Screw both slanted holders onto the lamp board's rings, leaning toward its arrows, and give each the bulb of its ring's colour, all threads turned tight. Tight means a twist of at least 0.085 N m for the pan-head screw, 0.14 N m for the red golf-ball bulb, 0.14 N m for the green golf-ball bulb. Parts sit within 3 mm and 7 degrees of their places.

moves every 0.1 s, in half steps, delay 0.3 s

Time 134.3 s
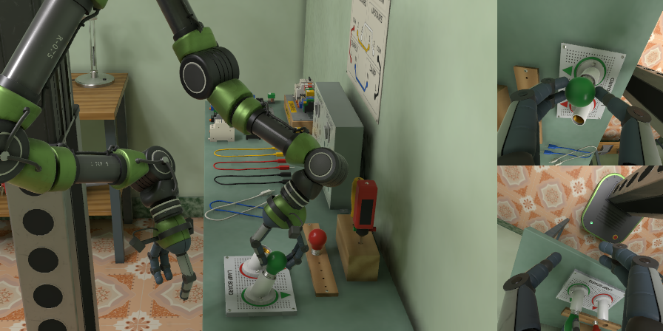C525 R462700535500600500438500578056t500463645i512536646m488536647e397608493 L514702562490599495401490506037t500529645i512475646m488474646e476616615

L502506505446626496500
L503506503446626496500
L504506501444626495500
L504506501444628495500
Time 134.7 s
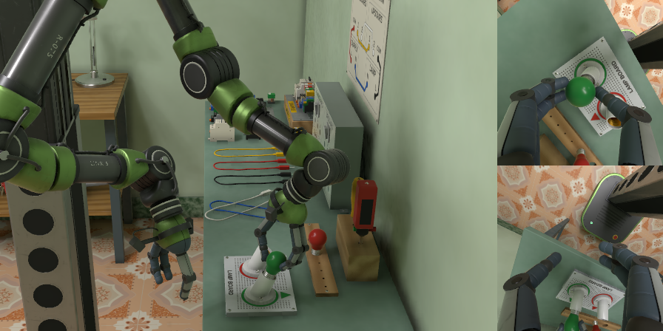C525 R462700535500600500438500578056t500463645i512536646m488536647e397608493 L514702563479594473432506573037t500529645i512475646m488474645e476616615

L504506500444628495500
L503504497444626495500
L503504497444626495500
L501504496444626495500
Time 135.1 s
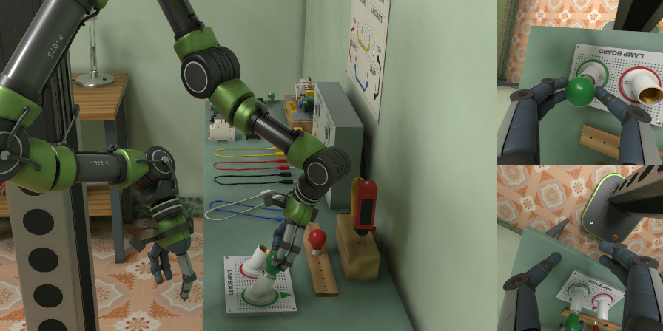C525 R462700535500600500438500578056t500463645i512536646m488536647e397608493 L514703563457584467500536593037t500528645i512475646m488474645e477615615

L500504494444626495500
L500504494442626495500
L498502495442626495500
L496502494444622495500
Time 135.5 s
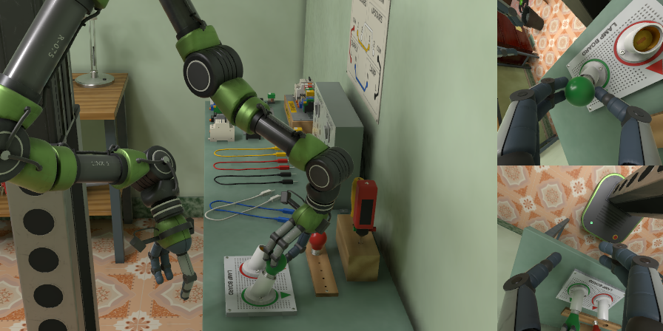C525 R462700535500600500438500578056t500463645i512536646m488536647e397608493 L514703563437575481559562552037t500528645i512475646m488474646e478614614

L496502494450608496500
L495502496458588497500
L494500498473556498500
hold
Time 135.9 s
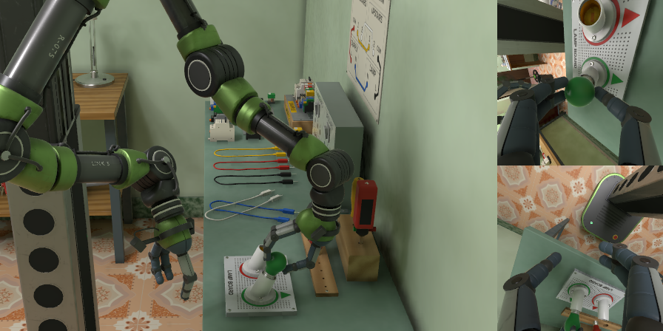C525 R462700535500600500438500578056t500463645i512536646m488536647e397607493 L514703563433574505572566480037t500528645i512475646m488474646e478614613

hold
L496500500498502499500
hold
Lt500490498i500507499m500507499
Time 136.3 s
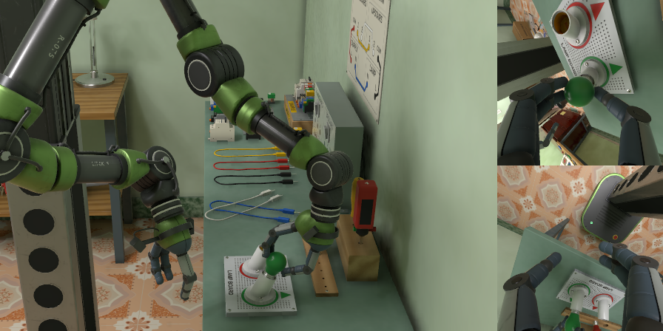C525 R462700535500600500438500578056t500463645i512536646m488536647e397607493 L514703562436576513565562456037t500528645i512474646m488473646e478614613

Lt500497500i500502500m500502500
L496498500502494501500t500501500i500499500m500499500
L495500502511474500500t500502500i500498500m500498500
L497500503523448502500t500503500i500497500m500497500
L496498505538418502500
L498498506548394504500m500499500
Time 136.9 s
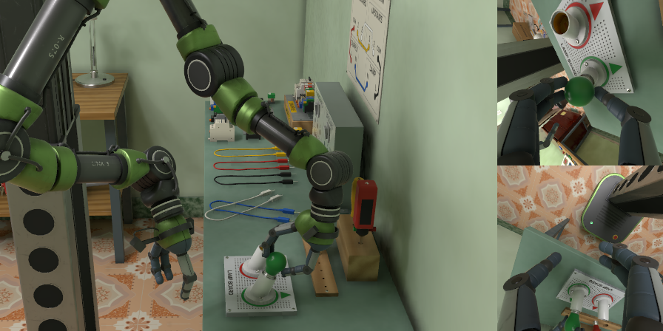C525 R462700535500600500438500578056t500463645i512536646m488536647e397608493 L514703562436576512566562457040t500529645i512473646m488472646e478614613

L498498506553380501500
L498498506555376502500
L498498506558376501500
L496498505557376503500
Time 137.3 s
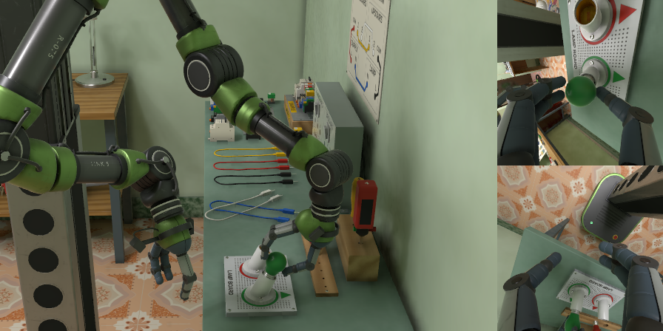C525 R462700535500600500438500578056t500463645i512536646m488536647e397608493 L514703562432574495573568508044t500532645i512471646m488470646e478614614

L497498503557376503500t500500499
L495498502557374503500
L497498503557374503500
L495498502557374503500t500499500
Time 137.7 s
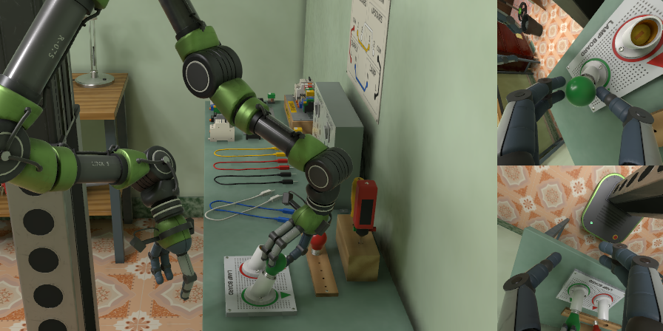C525 R462700535500600500438500578056t500463645i512536646m488536647e397608493 L514703563444578473539553575045t500532645i512471646m488470646e477615614

L496496500557376503500
L496496500557376503500
L496496500556376505500
L497498501556376505500
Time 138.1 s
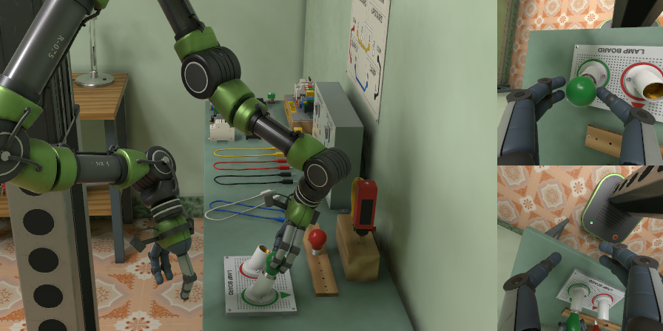C525 R462700535500600500438500578056t500463645i512536646m488536647e397608493 L514703562467589467470523593045t500532644i512471646m488470646e476616615

L498498499556374505500
L498498499557374503500t500498500
L498498499555374502500
L498498499555374502500
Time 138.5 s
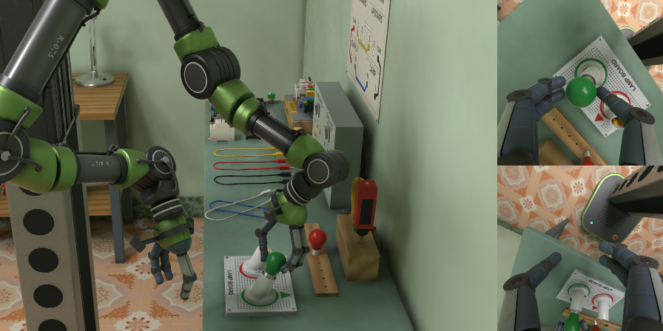C525 R462700535500600500438500578056t500463645i512536646m488536647e397608493 L514703562485597482413496550045t500532645i512471646m488470646e477615614

L498500499555374502500
L500500500556374505500
L500500500554374504500
L502500501554374504500
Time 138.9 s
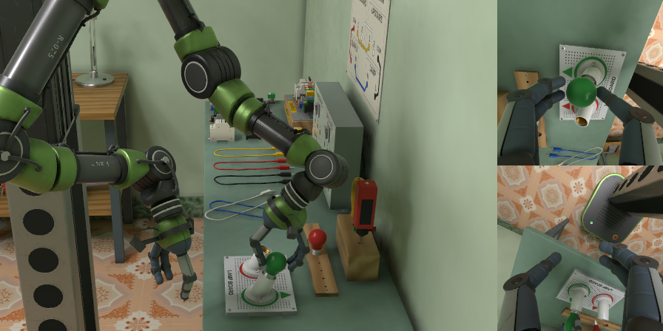C525 R462700535500600500438500578056t500463645i512536646m488536647e397608493 L514703562489599507404491474045t500532645i512471646m488470646e476615614

L502500501555374502500
L502500501555378502500
L499500502549392502500
L499498502538412502500
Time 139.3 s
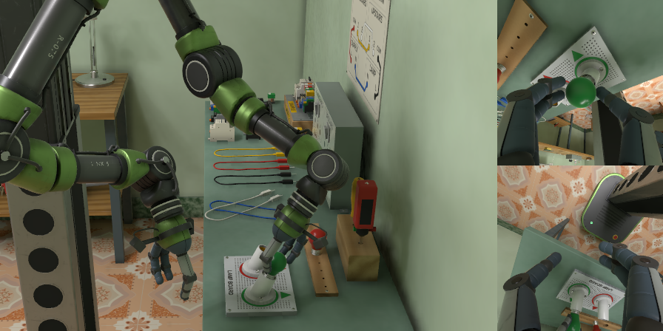C525 R462700535500600500438500578056t500463645i512536646m488536647e397608493 L514703562473593526449509414044t500531645i512471646m488470646e478614613

L499498502523444500500
hold
hold
hold
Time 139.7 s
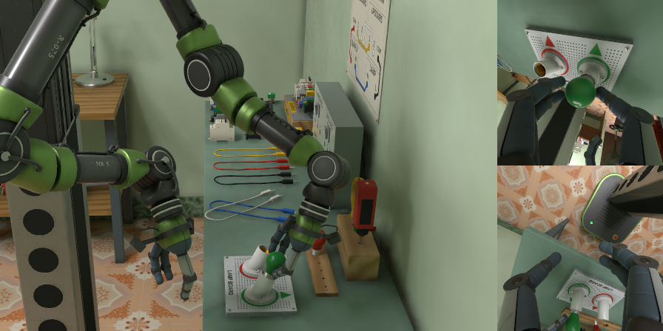C525 R462700535500600500438500578056t500463645i512536646m488536647e397608493 L514703562454584528507535407044t500531645i512471646m488470646e478614613

hold
hold
Lt500500501
Lt500500501
L497498503t500501500
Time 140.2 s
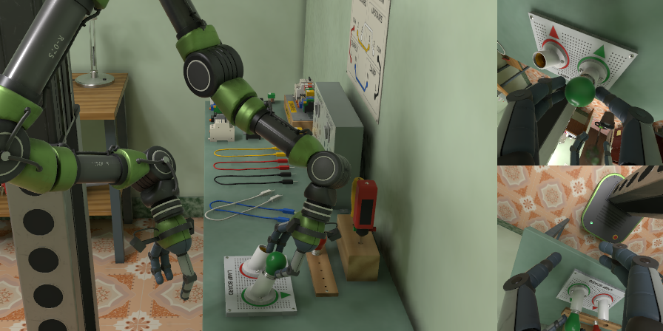C525 R462700535500600500438500578056t500463645i512536646m488536647e397608493 L514703562452584528513538408044t500531646i512471646m488470646e478614613

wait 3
L497500501t500496500i500504500m500503500
L497502501m500504500
L497502501500502500500t500501500i500504500
L497500503498506499500t500502500i500504500m500504500
L497498503488526498500t500499500i500500501m500499500
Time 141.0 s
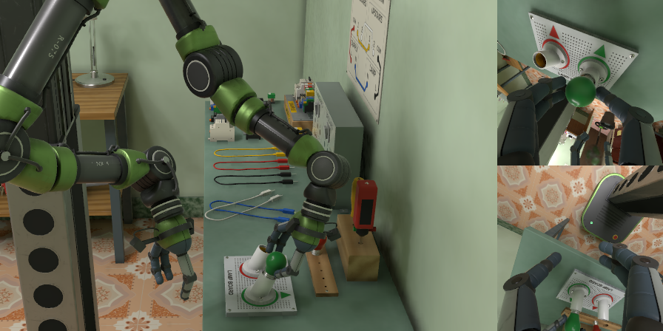C525 R462700535500600500438500578056t500463645i512536646m488536647e397608493 L514703562452584528513538408041t500530645i512473646m488472646e478614613

L496498500477550498500t500493499i500503499m500503500
L495498502462582498500t500488498i500507498m500506499
L493498502453604499500t500486496i500509497m500509498
L492498503447620499500
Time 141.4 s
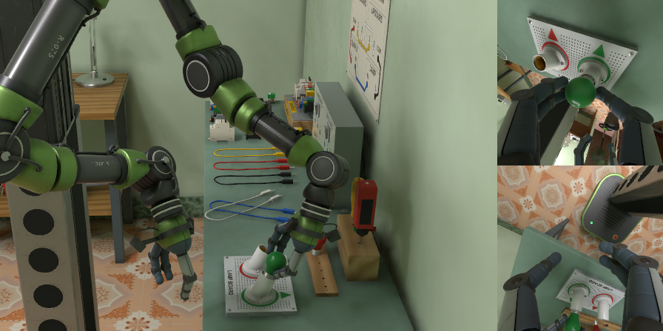C525 R462700535500600500438500578056t500463645i512536646m488536647e397608493 L514703562457586529501532405040t500530645i512474647m488473646e477614614

L494498504445624498500t500486497i500509498m500509498
L494496504443626497500t500487497
L496496505443626497500
L495498507444626500500
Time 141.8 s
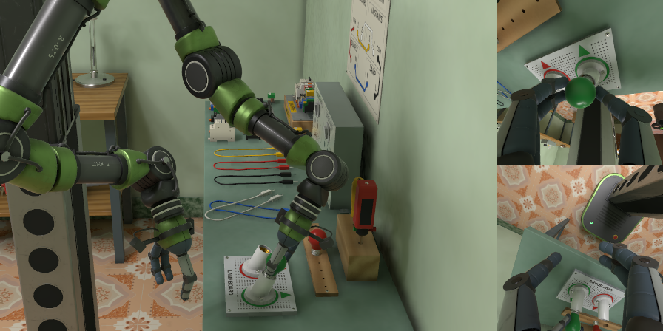C525 R462700535500600500438500578056t500463645i512536646m488536647e397608493 L514704562477594525440506420036t500529645i512475646m488475646e477615614

L497498507444626500500
L498498506445624498500
L500500506445624498500
L500500506445626498500
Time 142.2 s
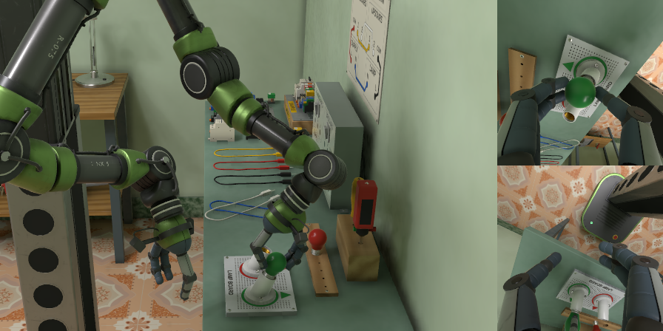C525 R462700535500600500438500578056t500463645i512536646m488536647e397608493 L513704562489599503402490485036t500529645i512475646m488475646e476615614

L500500506445626498500
L502500505445626498500
L502500505445626498500
L503500503446626496500
